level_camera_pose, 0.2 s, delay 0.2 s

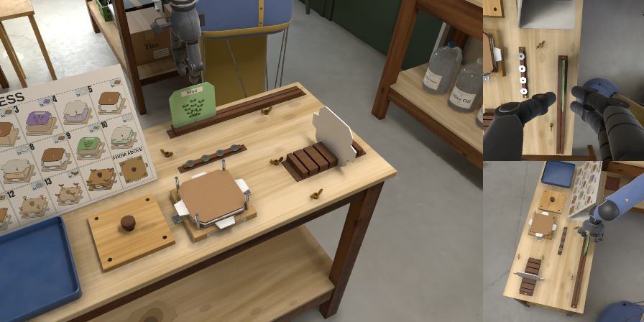R -139 579 930, 0 100 1, -44 -1 90, 26, tips 0 -25 176, 15 23 178, -15 23 178. Base. Camera 1626, 0 70 71, 100 0 0
R465645482500600501456499590026t500500500i500500500m500500500 B500500500

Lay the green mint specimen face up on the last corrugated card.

R465645482500600501456499590019t500505500i500495500m500495500
